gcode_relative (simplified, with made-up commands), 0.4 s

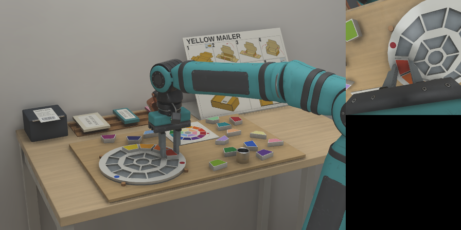R 371 288 37, 0 0 -100, -35 94 0, 31. Camera -981 401 667, 93 -8 -36, -9 -100 0

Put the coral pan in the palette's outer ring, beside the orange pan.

G91 G1 X0.0 Y0.1 Z-0.6 A0.0 B0.0 C0.0 S43.7
